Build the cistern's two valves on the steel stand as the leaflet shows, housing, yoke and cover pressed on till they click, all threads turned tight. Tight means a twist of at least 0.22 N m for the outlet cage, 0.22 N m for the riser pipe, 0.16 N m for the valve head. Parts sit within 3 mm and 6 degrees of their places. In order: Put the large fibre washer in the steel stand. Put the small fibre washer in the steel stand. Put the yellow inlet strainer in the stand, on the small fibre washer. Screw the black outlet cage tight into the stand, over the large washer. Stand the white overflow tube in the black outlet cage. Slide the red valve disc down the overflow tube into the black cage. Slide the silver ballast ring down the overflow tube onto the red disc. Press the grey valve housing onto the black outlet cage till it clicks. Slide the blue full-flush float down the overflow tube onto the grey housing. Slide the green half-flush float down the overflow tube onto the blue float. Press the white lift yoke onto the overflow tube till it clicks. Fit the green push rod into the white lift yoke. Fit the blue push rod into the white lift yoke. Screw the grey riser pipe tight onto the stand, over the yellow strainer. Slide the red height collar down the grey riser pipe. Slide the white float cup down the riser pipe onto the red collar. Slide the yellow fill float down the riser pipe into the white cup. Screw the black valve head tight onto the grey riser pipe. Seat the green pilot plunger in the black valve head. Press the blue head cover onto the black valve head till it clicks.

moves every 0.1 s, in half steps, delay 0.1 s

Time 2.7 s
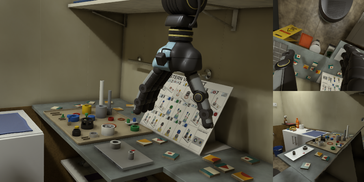C511 R527548428500600500419500559152t500408676i530590678m500590678r470590678e485373404

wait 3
R500498500
Re494502496
Re490504496
Re489506494
Re489504494
Re489506494
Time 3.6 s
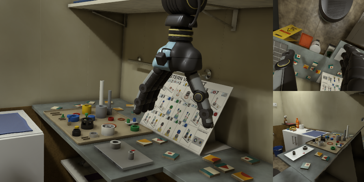C511 R527548428500600500419500559152t500408676i530590678m500590678r470590678e484374404

Re486508493
Re484508492
Re484510492
Re481510491
Re480512489
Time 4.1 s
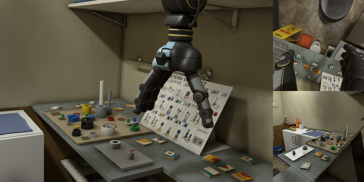C511 R527548428500600500419500558152t500408676i530590678m500590678r470590678e480376402

Re478514490
Re478514490
Re476516488
Re473518487
Re473520487
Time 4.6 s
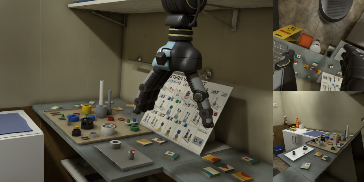C511 R527548428500600500419500559152t500408676i530590678m500590678r470590678e475379399

Re471520488
R501498502e471520488
Re471522488
Re471522488
Re473524487
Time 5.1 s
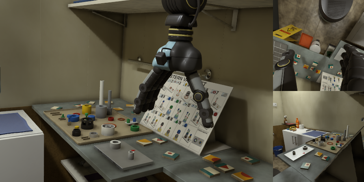C511 R527547428500600500419500559152t500408676i530590678m500590678r470590678e467384396

Re473524487
Re473524487
Re472526490
Re472526490
Re472528490
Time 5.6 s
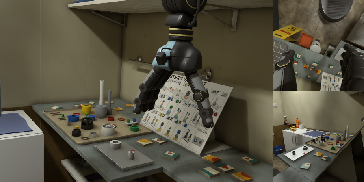C511 R527547428500600500419500558152t500408676i530590678m500590678r470590678e460390393

Re472528490
Re473530492
R500500500e473530492
Re475530491
Re475530491
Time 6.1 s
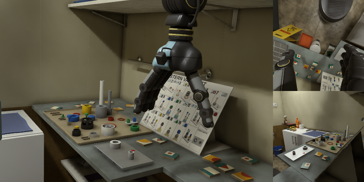C511 R527547428500600500419500559152t500408676i530590678m500590678r470590678e453397390

Re475532491
Re475534491
Re475534491
Re475534493
Re475534493
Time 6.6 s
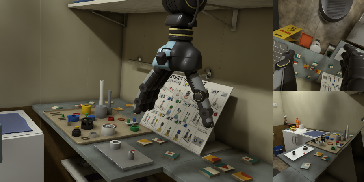C511 R527547428500600500419500558152t500408676i530590678m500590678r470590678e446405388

Re478536494
Re478536494
Re478536494
R500502500e480536493
Re480536493
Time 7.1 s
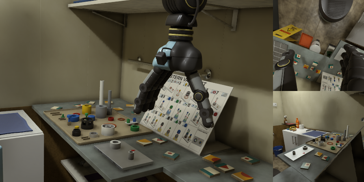C511 R527547428500600500419500559152t500408676i530590678m500590678r470590678e440414386

Re481536495
Re483534496
Re486528497
Re488524496
Re490522498
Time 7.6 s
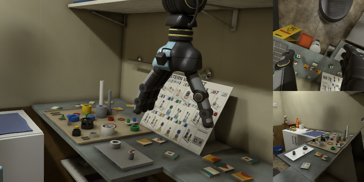C511 R527547428500600500419500558152t500408676i530590678m500590678r470590678e435423385

Re492520497
Re493518499
Re495516498
R500502500
Re496512500
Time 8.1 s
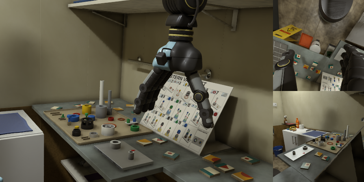C511 R527547428500600500419500558152t500408676i530590678m500590678r470590678e433427384

hold
hold
hold
hold
hold
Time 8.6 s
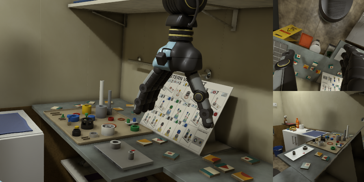C511 R527548428500600500419500558152t500408676i530590678m500590678r470590678e432429384

hold
R502508499t500503500i500497500m500497500r500497500
R504518498t500507500i500493500m500493500r500493500
R508534499t500509500i500490500m500490500r500490500
R512550497500502500500t500510500i500490500m500490500r500490500
R516562496t500509499i500490499m500490499r500490499
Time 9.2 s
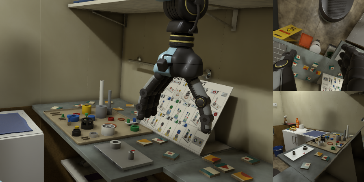C511 R528552427500600500419500559142t500416676i530581679m500581679r470581679e434430384

R516564496500502500500t500508499i500490499m500490499r500490499
R512556497t500507500i500490500m500490500r500490500
R510544498t500506500i500490500m500490500r500490500
R506530500t500507500i500489500m500489500r500489500
R504518498499502498500t500508500i500488500m500488500r500488500
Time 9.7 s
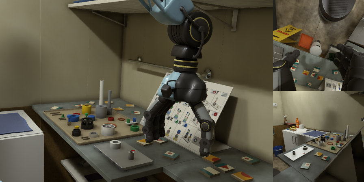C511 R532566427500600500420500560116t500426676i530566678m500566678r470566678e444433387

R502508499t500509499i500488500m500488500r500488500
R500502500500500500500t500509499i500488500m500488500r500488500
R500500500t500509500i500488500m500488500r500488500
Rt500509500i500495500m500495500r500495500
Rt500510500i500495500m500495500r500495500
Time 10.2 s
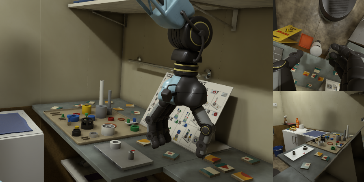C511 R532568426500600500420500560087t500438676i530548678m500548678r470548678e445434387

Rt500511500i500496500m500496500r500496500 B501500502
Rt500511500 B504500508
Rt500503500i500498500m500498500r500498500 B508500516
Rt500513498i500492499m500492499r500492499 B512500526
R499500503t500502500i500499500m500499500r500499500 B516501535
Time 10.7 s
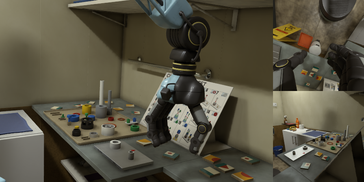C511 R531568432500600500418500558070t500450676i530544678m500544678r470544678e446434389

R499500503t500502500 B519501544
Rt500499501i500504501m500504501r500504501 B523501550
R499500503i500502500m500502500r500502500 B527501557
B530502564
B532502570
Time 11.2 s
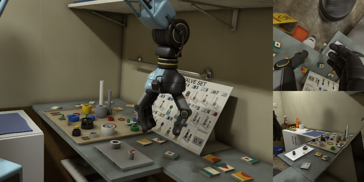C511 R523568465500600500410500543066t500454676i530543678m500543678r470543678e446434406

B535502574
B537503577
B538503582
B538503582
B538503582
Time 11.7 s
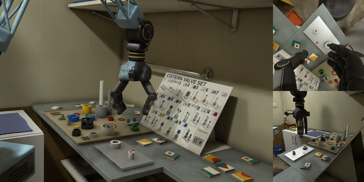C511 R498568513500600500401500517066t500454676i530543678m500543678r470543678e440434435

R500500500 B538503582
B538503581
B537503578
B535503575
B533503570
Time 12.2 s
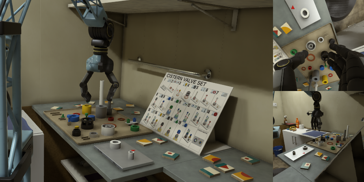C511 R460568554500600500401500488066t500454676i530543678m500543678r470543678e426434463

B530502564
B527502557
B524502551
B521501545
R502500499 B517501536
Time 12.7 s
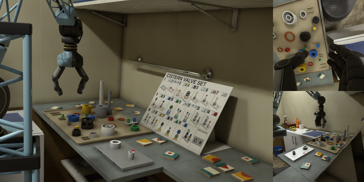C511 R424568576500600500405500467066t500454676i530543678m500543678r470543678e410434481

B513501528
B509501520
B504501510
R504500498
hold
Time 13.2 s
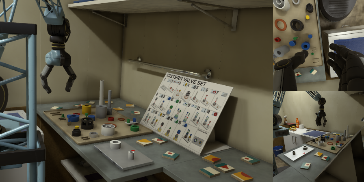C511 R412568582500600500408500461066t500454676i530543678m500543678r470543678e403434487

hold
hold
hold
hold
hold
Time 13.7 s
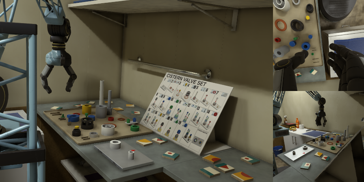C511 R412568582500600500408500461066t500454676i530543678m500543678r470543678e403434487

R506502500500504500500 B500500500
R517506499500508500500
R533514501500514500500
R549520503500520500500
R566528503500526500500
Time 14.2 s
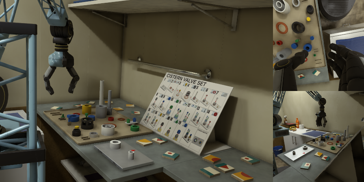C511 R417570582500600500405500467066t500454676i530543678m500543678r470543678e404434488

R577532503500532500500
R586536503500536500500
R588536504500536500500
R588536502502536499500
R586536503501536497500
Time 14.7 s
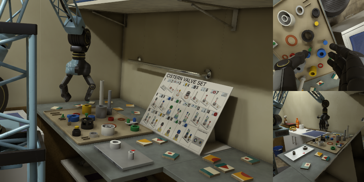C511 R437578584499600499400499496066t500454676i530543678m500543678r470543678e410438496

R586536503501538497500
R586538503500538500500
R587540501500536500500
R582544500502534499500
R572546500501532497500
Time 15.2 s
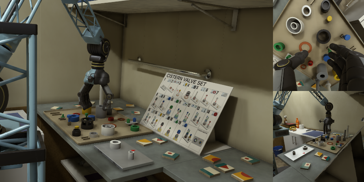C511 R459588584499600499404500528066t500454676i530543678m500543678r470543678e419445504

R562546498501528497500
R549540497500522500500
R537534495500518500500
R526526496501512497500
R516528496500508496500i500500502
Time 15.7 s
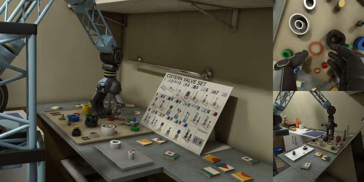C511 R471596585498600500412499547066t500454676i530544676m500543678r470543678e426451511

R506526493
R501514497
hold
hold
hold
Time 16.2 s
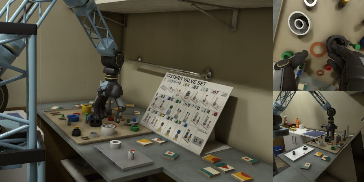C511 R474600584500600500414500550066t500454676i530544678m500543678r470543678e427453513

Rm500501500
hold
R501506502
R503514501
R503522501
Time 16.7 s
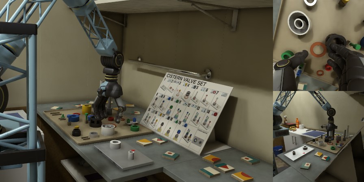C511 R474600584500600500413500550066t500454676i530544678m500544678r470543678e427453513

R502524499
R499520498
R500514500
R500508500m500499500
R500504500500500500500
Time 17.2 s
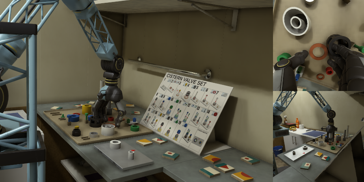C511 R474605584500600500413500550067t500454676i530544678m500544678r470543678e428455515

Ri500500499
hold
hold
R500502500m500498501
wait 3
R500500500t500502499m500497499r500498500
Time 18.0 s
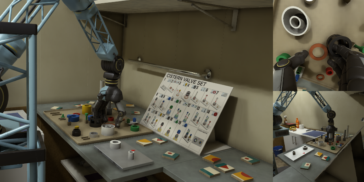C511 R474605584500600500413500550067t500454676i530543678m500544679r470543678e429455515

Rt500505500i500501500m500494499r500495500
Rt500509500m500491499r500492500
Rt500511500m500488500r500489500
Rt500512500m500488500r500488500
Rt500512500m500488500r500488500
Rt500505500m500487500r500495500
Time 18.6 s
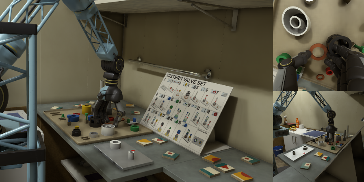C511 R474605584500600500413500550047t500466676i530542678m500536678r470530678e429455515

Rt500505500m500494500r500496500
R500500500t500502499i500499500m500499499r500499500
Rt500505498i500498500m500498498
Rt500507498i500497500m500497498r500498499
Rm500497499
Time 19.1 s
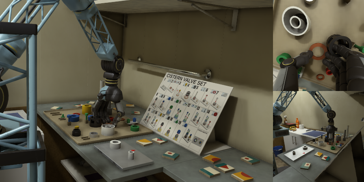C511 R474605584500600500413500550038t500471676i530543678m500532678r470526678e429455515

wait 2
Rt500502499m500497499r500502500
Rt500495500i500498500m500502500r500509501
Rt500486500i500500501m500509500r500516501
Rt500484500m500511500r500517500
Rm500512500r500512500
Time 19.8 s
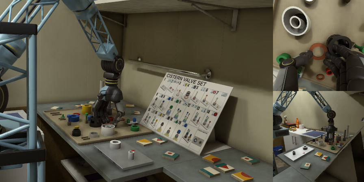C511 R474605584500600500413500550043t500468675i530544678m500534678r470531678e429455515

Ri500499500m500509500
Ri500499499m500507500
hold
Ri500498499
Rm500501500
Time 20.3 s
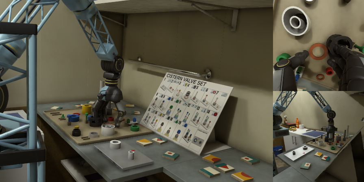C511 R474605584500600500413500550067t500456675i530544678m500546678r470543678e429455515

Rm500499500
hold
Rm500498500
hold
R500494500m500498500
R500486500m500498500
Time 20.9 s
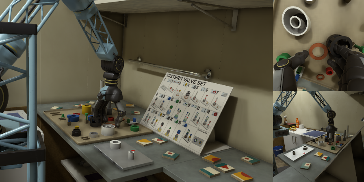C511 R474605584500600500413500550067t500455675i530543678m500546678r470543678e429455515

R500474500m500498500
R500468500i500500501m500498500
R500474500m500499500
R500484500
hold
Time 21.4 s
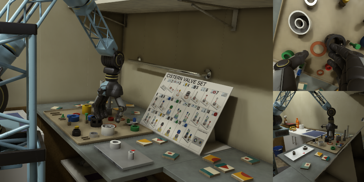C511 R474600584500600500413500550065t500455675i530543678m500543678r470543678e427453513

hold
hold
hold
hold
R499498498500504500500
R500498500500508500500
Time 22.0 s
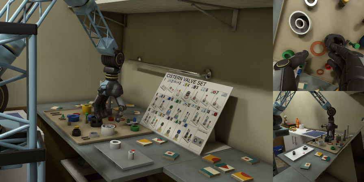C511 R474599584500600500413500550065t500455675i530543679m500543678r470543678e427453512

R500498500500514500500
R500498500500520500500
R498498501500528500500
R500496500500534500500
R500498500500536500500
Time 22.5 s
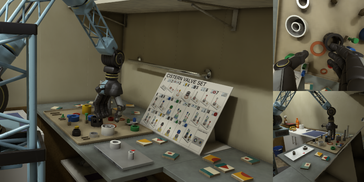C511 R474598584500600500424500564065t500455675i530543679m500543678r470543678e425453513

R500498500500536500500
R500498500500536500500
R500498500500538500500
R500500500500538500500
R498500501500538500500
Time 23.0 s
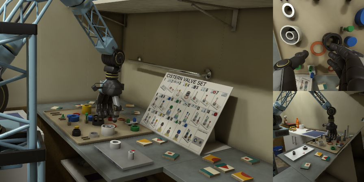C511 R474598584500600500449500586065t500455675i530543679m500543678r470543678e422453515

R500500500499536498500
R499500503499536498500e478504514
R499502503500538500500
R498502501500538500500
R501502497500536500500
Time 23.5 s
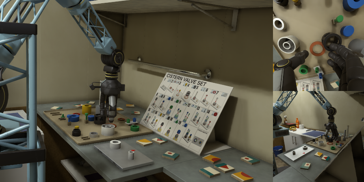C511 R474598585500600500480500598065t500455675i530543679m500543678r470543678e418454517

R499500498500536500500
R500500500500538500500
R500502500500538500500
R499502498500536500500
R501502497500536500500
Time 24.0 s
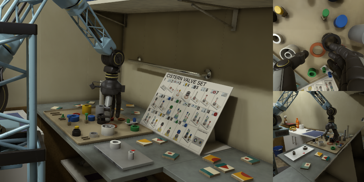C511 R474599585500600500513500599065t500455675i530543679m500543678r470543678e415455520

R499500498500532500500
R499502498500528500500
R499502498500524500500
R501502497500520500500
R500500500500512500500
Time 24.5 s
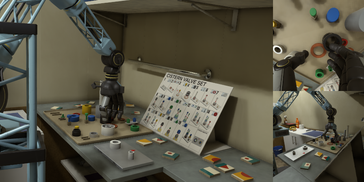C511 R474599584500600500538500593065t500455675i530543679m500543678r470543678e412455521

R498500501500506500500
R500500500
R500500500500502500500
hold
hold
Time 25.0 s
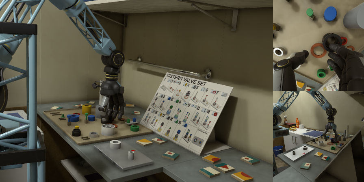C511 R474599584500600500542500591065t500455675i530543679m500543678r470543678e411456522

hold
R499500498500502500500
R497498499500508500500
R497496497499516498500
R495494498499524498500
R495494498500530500500
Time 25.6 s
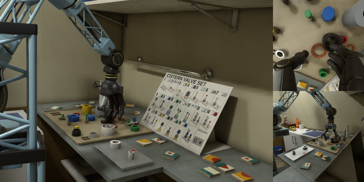C511 R474599584500600500549500587065t500455675i530543679m500543678r470543678e410455522

R495494498500536500500
R498494496500538500500e478504509
R498496496500540500500
R501498497500540500500
R504500498500540500500
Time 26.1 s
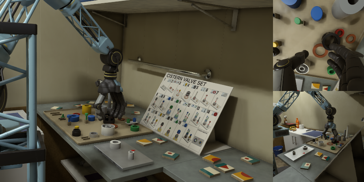C511 R473597583500600500575500567065t500455675i530543679m500543678r470543678e405456523

R506502500500538500500
R509504501500538500500
R510506502500536500500
R508506503500532500500
R505506502500526500500
